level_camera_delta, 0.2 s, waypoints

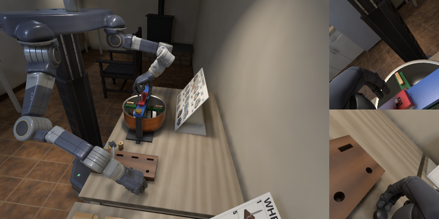R -81 681 388, 0 100 0, 100 0 7, 23, tips 15 27 124, 24 64 125, 7 66 125, -10 40 66, -22 39 59. L -86 472 817, 1 100 -6, 100 -2 -8, 40, tips 15 -19 125, 24 -74 126, 6 -74 126, -10 -40 59, -22 -41 54. Base. Camera 696, 4 57 82, 100 -7 0

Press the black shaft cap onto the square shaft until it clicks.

R500500500500499499482t500500500i500498500m500493500r500500500l501500499 L505474509501478500501t500500500i500500500m500500500r500500503l501502505 B500500500
